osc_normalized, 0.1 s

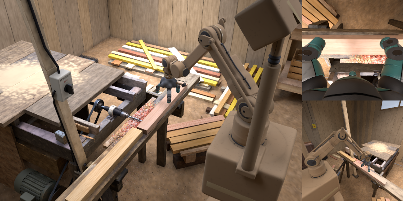R 573 -271 833, 2 0 -100, 49 87 1, 123, tips 0 -72 120, 62 36 119, -62 36 119. Camera -118 1172 1903, 40 -71 -57, -87 -49 0

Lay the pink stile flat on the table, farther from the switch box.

[0.003, -0.001, -0.023, 0.000, 0.000, 0.000, -0.85, 0.000, 0.000, 0.000, 0.000, 0.000, 0.000, 0.000, 0.000, 0.000]
